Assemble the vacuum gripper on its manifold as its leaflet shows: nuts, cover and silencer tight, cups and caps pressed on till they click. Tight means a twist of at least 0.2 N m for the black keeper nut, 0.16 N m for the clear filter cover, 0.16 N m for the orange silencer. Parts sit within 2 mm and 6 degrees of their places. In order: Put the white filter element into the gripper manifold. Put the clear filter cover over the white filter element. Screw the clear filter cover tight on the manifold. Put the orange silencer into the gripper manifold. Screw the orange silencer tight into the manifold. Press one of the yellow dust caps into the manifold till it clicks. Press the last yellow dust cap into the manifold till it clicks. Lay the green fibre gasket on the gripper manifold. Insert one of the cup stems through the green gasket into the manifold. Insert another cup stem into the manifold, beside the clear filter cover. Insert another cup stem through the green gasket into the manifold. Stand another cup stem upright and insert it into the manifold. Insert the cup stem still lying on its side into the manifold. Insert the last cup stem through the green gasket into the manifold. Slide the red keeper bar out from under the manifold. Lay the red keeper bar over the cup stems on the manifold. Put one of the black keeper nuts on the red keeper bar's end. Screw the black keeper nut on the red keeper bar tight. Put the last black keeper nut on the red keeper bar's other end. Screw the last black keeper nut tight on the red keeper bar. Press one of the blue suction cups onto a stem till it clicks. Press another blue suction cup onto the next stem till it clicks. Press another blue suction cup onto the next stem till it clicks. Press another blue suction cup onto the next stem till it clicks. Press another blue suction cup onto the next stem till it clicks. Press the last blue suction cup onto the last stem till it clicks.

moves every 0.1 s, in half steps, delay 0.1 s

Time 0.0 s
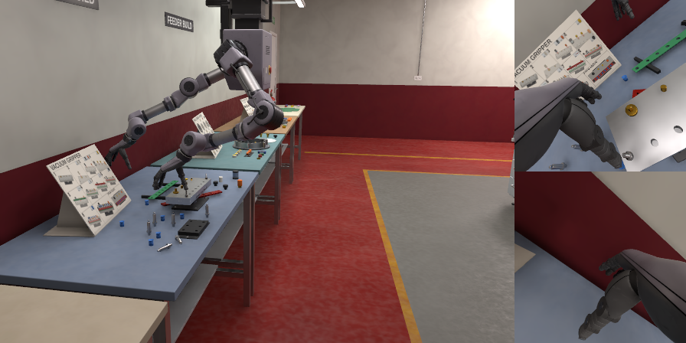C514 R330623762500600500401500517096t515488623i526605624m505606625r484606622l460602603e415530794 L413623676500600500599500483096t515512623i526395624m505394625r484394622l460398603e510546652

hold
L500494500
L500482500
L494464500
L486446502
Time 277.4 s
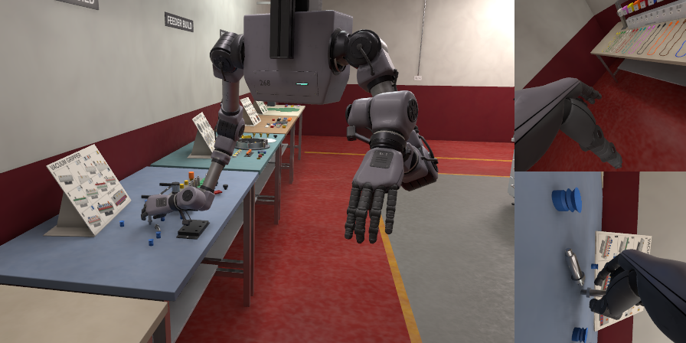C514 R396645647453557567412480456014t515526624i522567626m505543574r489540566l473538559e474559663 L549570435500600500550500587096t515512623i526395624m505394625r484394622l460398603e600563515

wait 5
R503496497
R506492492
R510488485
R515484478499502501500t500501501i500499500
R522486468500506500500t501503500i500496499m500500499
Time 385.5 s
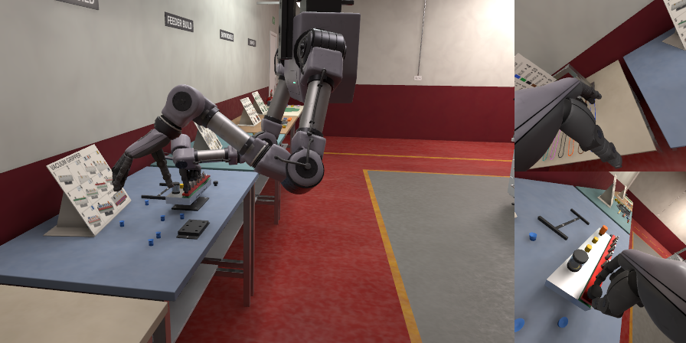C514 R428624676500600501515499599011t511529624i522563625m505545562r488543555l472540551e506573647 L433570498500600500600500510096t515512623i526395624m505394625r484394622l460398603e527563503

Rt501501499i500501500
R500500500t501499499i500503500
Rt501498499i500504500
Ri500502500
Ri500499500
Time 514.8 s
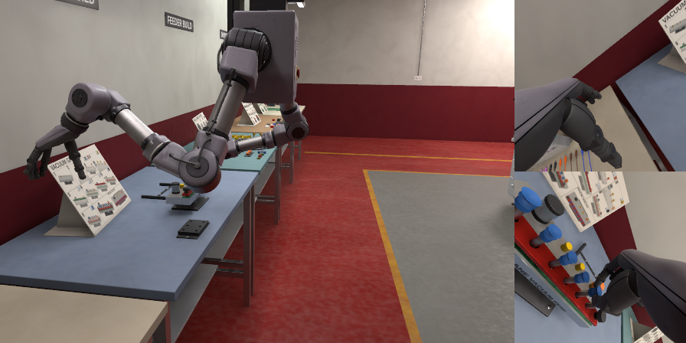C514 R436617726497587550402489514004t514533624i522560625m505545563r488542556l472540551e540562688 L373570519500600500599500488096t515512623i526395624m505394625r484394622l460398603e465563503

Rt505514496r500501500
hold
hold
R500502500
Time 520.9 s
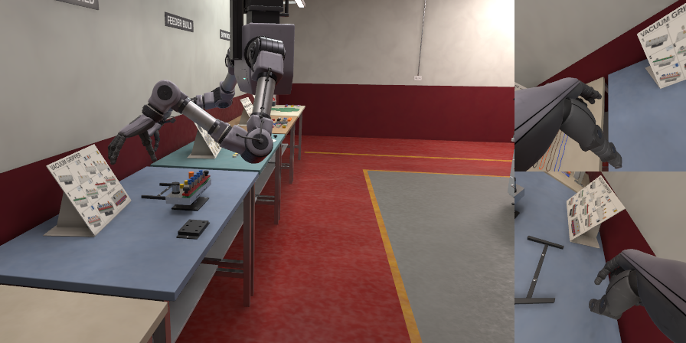C514 R362608796500600500438500421016t515525624i522568625m505544574r489540566l473538559e455542807 L407570570500600500597500526096t515512623i526395624m505394625r484394622l460398603e499563587

B500467519
B500476513
B500487507
hold
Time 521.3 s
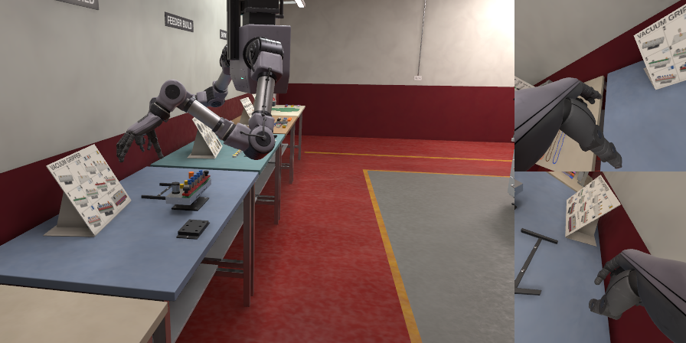C514 R354608801500600500442500418016t515525624i522568625m505544574r489540566l473538559e445541818 L410570578500600500595500530096t515512623i526395624m505394625r484394622l460398603e501563601

hold
hold
hold
hold
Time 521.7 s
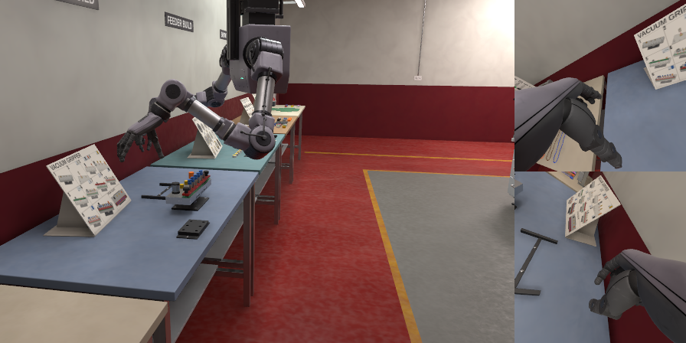C514 R354608801500600500442500418016t515525624i522568625m505544574r489540566l473538559e444541819 L410570578500600500595500531096t515512623i526395624m505394625r484394622l460398603e501563602

hold
R507506496500498497500
R516512488497494494500
R533528474495488486500
R550542463492484480500
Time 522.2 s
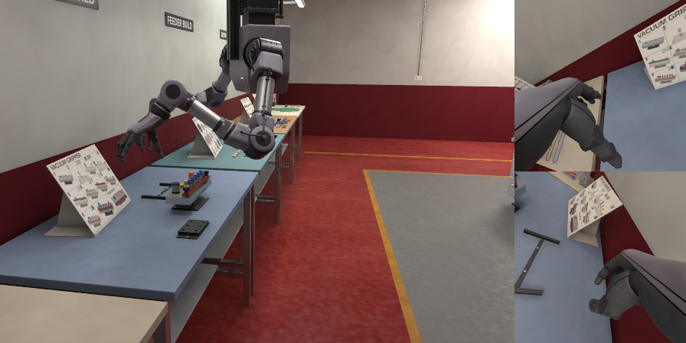C514 R355609800502600499444500417016t515525624i522568625m505544574r489540566l473538559e444542818 L410570578500600500595500531096t515512623i526395624m505394625r484394622l460398603e501563602

R569558448492478472500
R581566443494474467500
R584570437494474464500
R586574434494474464500
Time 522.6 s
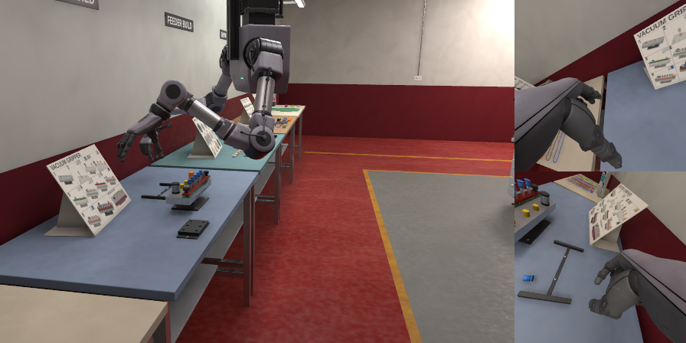C514 R367618792517598496455504411016t515525624i522568625m505544574r489540566l473538559e445550811 L410570578500600500595500531096t515512623i526395624m505394625r484394622l460398603e501563602

R586572434497474465500
R584570437499476465500
R573564447499478470500
R562556458501484477500
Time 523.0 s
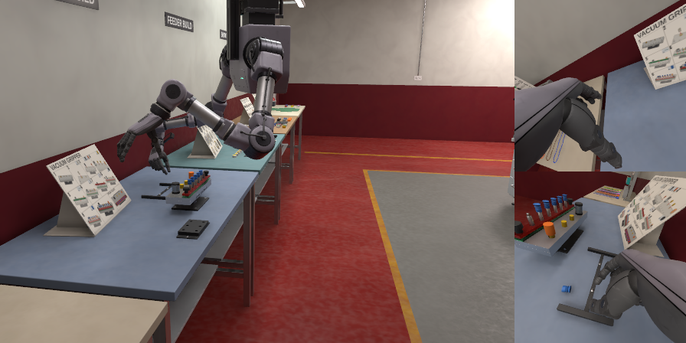C514 R387634777544590498476510404016t515525624i522568625m505544574r489540566l473538559e444561797 L410570578500600500595500531096t515512623i526395624m505394625r484394622l460398603e501564602

R539538477503490486500
R523524486
R509510495500498497500
hold
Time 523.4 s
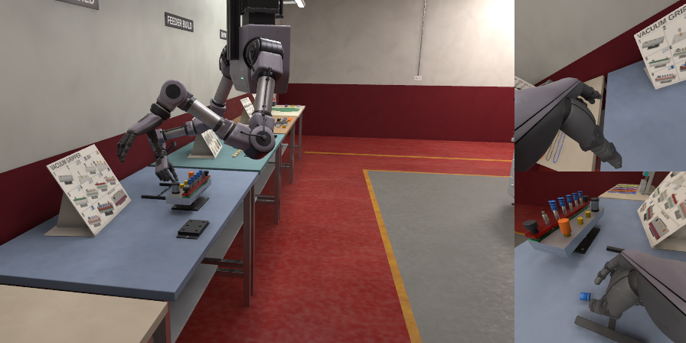C514 R397643771554584503485513402016t515525624i522568625m505544574r489540566l473538559e444566787 L410570578500600500595500531096t515512623i526395624m505394625r484394622l460398603e501563602

hold
hold
hold
R501504501
R504510502500502500500
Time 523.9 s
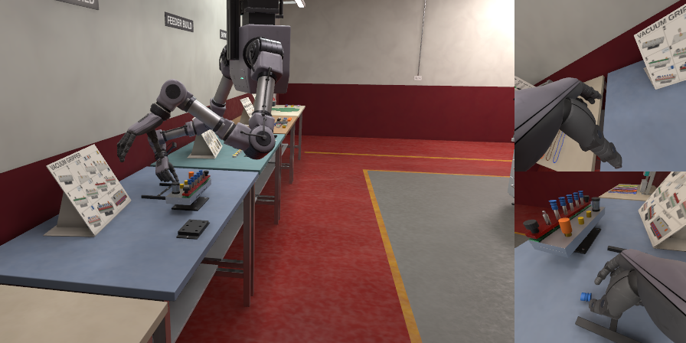C514 R398643771554584503485513402016t515525624i522568625m505544574r489540566l473538559e444566787 L410570578500600500595500531096t515512623i526395624m505394625r484394622l460398603e501563602

R510518502500504500500
R514524500
R517526500500502500500
R517524500
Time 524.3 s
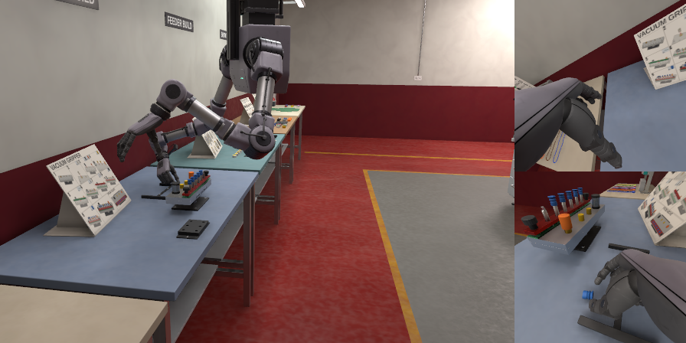C514 R399647771554584502484513402016t515525624i522568625m505544574r489540566l473538559e444566786 L410570578500600500595500531096t515512623i526395624m505394625r484394622l460398603e501563602

R513518502
R507512502
R503506500
hold
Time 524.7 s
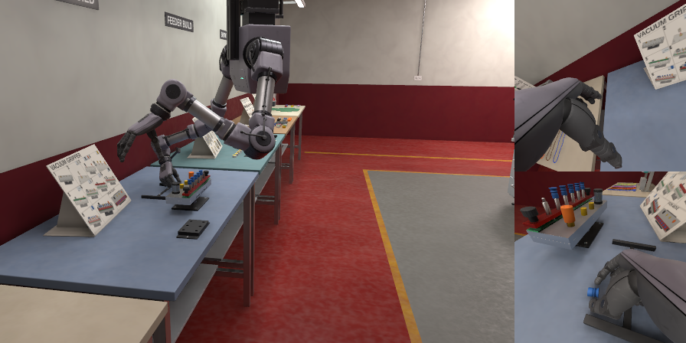C514 R402650771554584502483513402016t515525624i522568625m505544574r489540566l473538559e445567785 L410570578500600500595500531096t515512623i526395624m505394625r484394622l460398603e501563602

Rt500502500
Rt500505500i500496500
Rt500509500i499493500
Rt500505500i499490500
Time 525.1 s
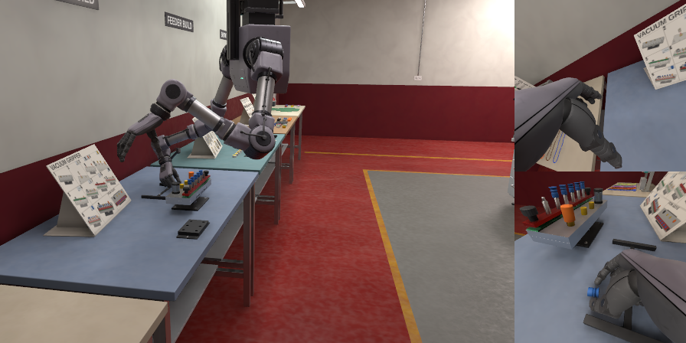C514 R402651771554584502483513402012t515528624i522566625m505544574r489540566l473538559e445567785 L410570578500600500595500531096t515512623i526395624m505394625r484394622l460398603e501563602

Rt500504500i500496500
Rt500501500i500500499
Rt501507498i500495498m500500499
Rt501513496i499489496m500500497r500500497l500500498
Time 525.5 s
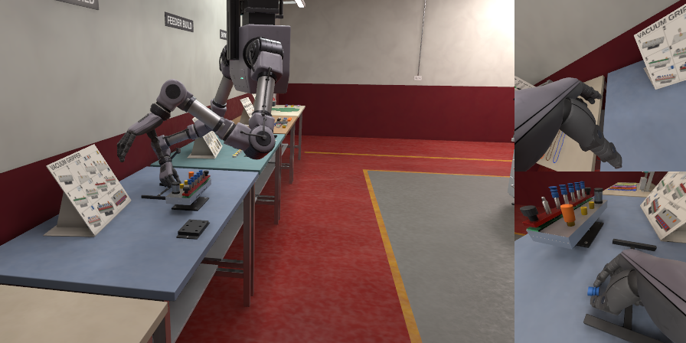C514 R402651771554584502483513402006t515532625i522562625m505544574r489540566l473538559e445567785 L410570578500600500595500531096t515512623i526395624m505394625r484394622l460398603e501563602

Rt501513496i499488496
Rt501507498i500493498m500500497r500500497l500500497
Rt501505499i500495499m500500497r500500497
Rm500500497l500500498
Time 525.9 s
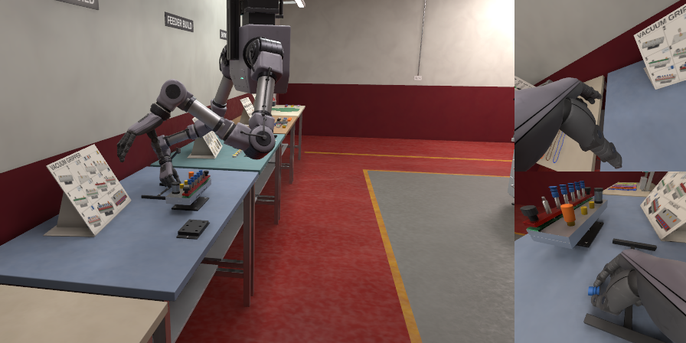C514 R402651771554584502483513402004t515534624i522561625m505544571r489540563l473538557e445567785 L410570578500600500595500531096t515512623i526395624m505394625r484394622l460398603e501563602

Rm500500497r500500497l500500498
R500500500m500500497r500501497l500500498
R500494500
R501486499501500501500m500500497l500501498
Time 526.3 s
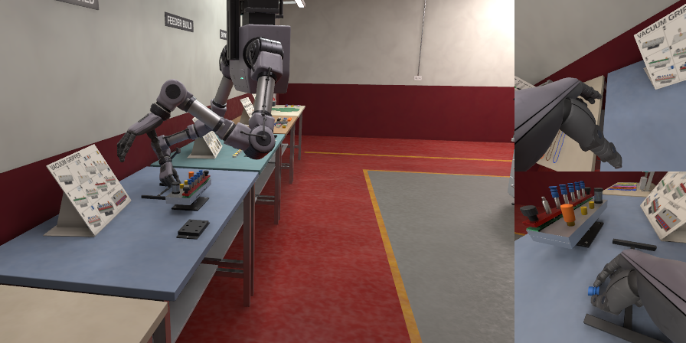C514 R402651771554584502483513402004t515533624i522561625m505544567r489540559l473538554e445567785 L410570578500600500595500531096t515512623i526395624m505394625r484394622l460398603e501563602

R507470496500494508500t501507498i499493498m500501498r500501499
R516456488498486518500
R530444474495476532500i499492498r500501499l500501499
R545436460492466546500t502510497i499490497m500500499r500501499
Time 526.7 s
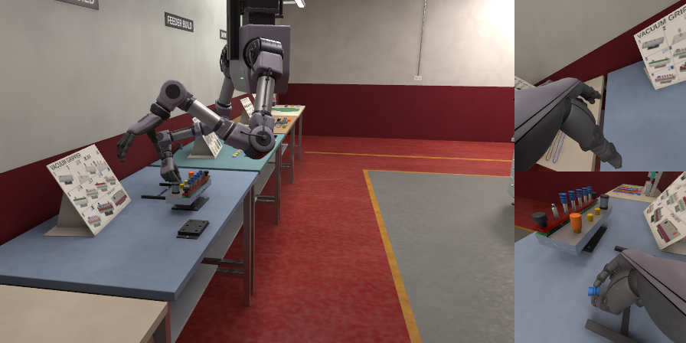C514 R404644770546589505489512401005t514533624i522561625m505545564r488541558l473539553e452567790 L410570578500600500595500531096t515512623i526395624m505394625r484394622l460398603e501563602

R559430452484458559500t502512497i499488496r500501499l500501499
R568426446479452567500t503513496i499487495r500501499l500501499
R572426445471450571500t503515495i499486494
R572428445464450570500i499485494m500501499
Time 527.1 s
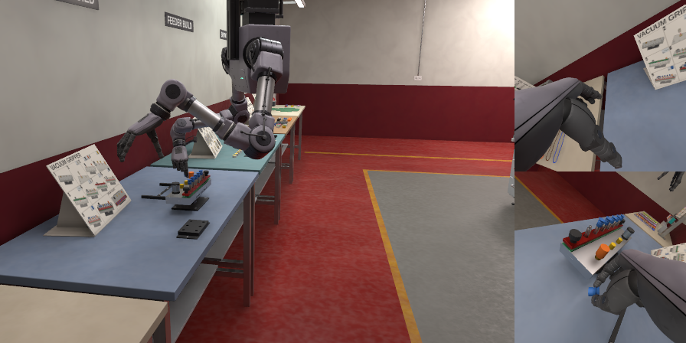C514 R412631761509599505513503401004t514534624i522560625m505544564r488543556l472540552e476562805 L410570578500600500595500531096t515512623i526395624m505394625r484394622l460398603e501563602

R571430447457452565500t504515495
R568438449453456561500
R565454449448460555500
R563472451448464550500
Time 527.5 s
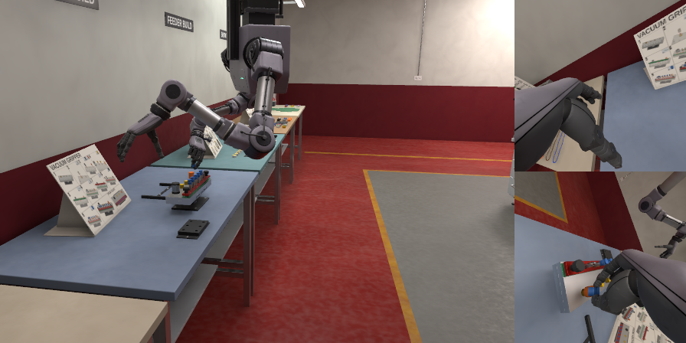C514 R427616748463588469550490414004t514534624i522560625m505545563r488543556l472540551e490543822 L410570578500600500595500531096t515512623i526395624m505394625r484394622l460398603e501563602

R555492456452470540500
R543508464461478529500
R528514474473486518500
R513514485484492510500
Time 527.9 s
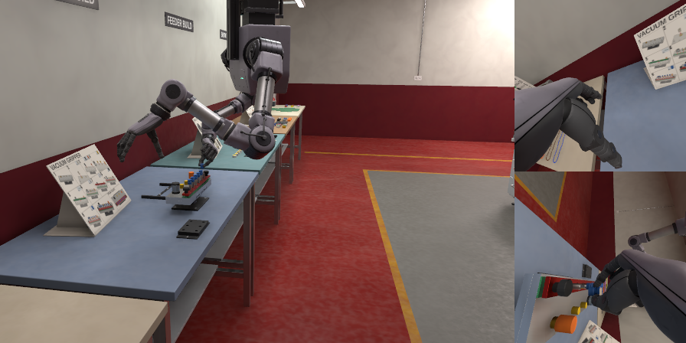C514 R437613738453563438568482429004t514534624i522560625m505545563r488543556l472540551e494538825 L410570578500600500595500531096t515512623i526395624m505394625r484394622l460398603e501563602

Rt504514496i499487496
Rt503509497i499492497r500500499
Rt503506498i499494498
R500502500m500499501r500500501
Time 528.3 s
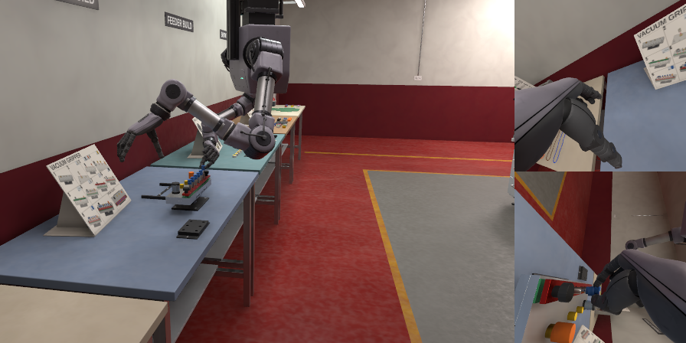C514 R438615737452559434570481432005t514534624i522560625m505545563r488543556l472540551e496542821 L410570578500600500595500531096t515512623i526395624m505394625r484394622l460398603e501563602

hold
Rl500500501
R499502501
R499506501
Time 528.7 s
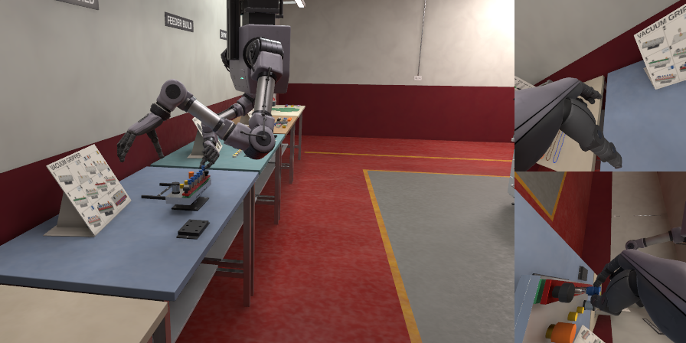C514 R438615737453559434570480432005t515533624i522560625m505544564r488543557l472540552e496542821 L410570578500600500595500531096t515512623i526395624m505394625r484394622l460398603e501563602

R499508501
R500508500
R500508500
R500510500
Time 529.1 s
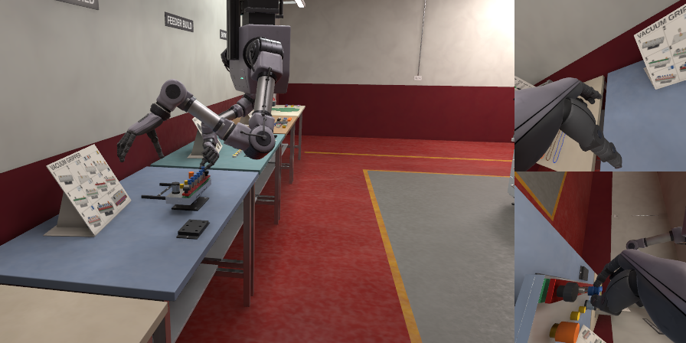C514 R438616737453559434570480432005t515533624i522560625m505544564r488543557l472540552e496543820 L410570578500600500595500531096t515512623i526395624m505394625r484394622l460398603e501563602

R500508500
hold
hold
R500502500
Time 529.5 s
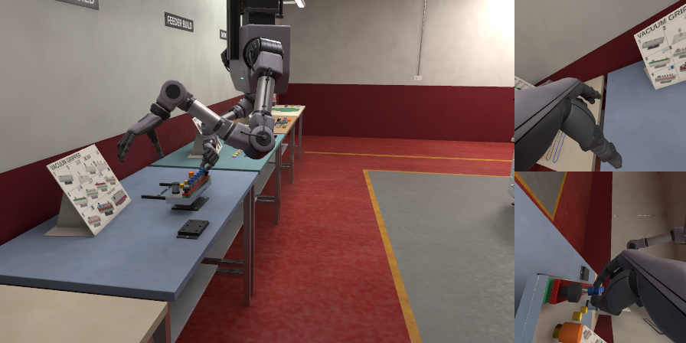C514 R438618737453559434570480432005t515533624i522560625m505544564r488543557l472540552e497544819 L410570578500600500595500531096t515512623i526395624m505394625r484394622l460398603e501563602

R500504500
R500506500
R500508500
R500508500t502509498i499492497
